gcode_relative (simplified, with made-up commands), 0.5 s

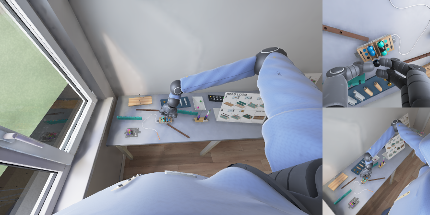R 644 -108 67, 25 8 -96, 44 88 19, 6, tips 0 -16 159, 15 16 161, -15 9 159. Camera 131 -12 845, 61 -5 -79, -9 -100 0

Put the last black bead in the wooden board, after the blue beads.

G91 G1 X0.8 Y-1.2 Z-7.0 A1.0 B1.6 C0.8 S0.0
M100 (thumb) 0.0 -0.9 0.0
